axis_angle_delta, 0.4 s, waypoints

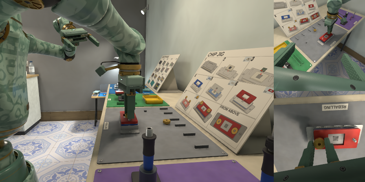R 468 -342 56, 0 0 -100, 14 99 0, 24. L 399 -8 280, 38 -78 -50, -93 -31 -21, 110. Camera 266 -801 220, 44 88 -18, 90 -44 2

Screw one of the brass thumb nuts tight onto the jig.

right position: -0.1 0.0 -0.2; rotation: 0.92 0.38 0.13 0.1; gripper: 1.8
left position: 0.0 0.0 0.0
